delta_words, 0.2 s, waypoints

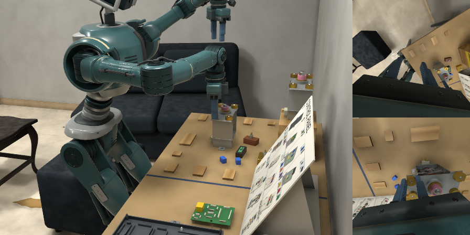R 122 508 1317, 1 100 0, 15 0 99, 24. L 166 309 1689, -1 100 1, 47 1 -88, 49. Base. Camera 649, -1 37 93, 100 3 0

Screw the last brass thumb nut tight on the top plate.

R cw 30 close 11 L right 0 B500500500
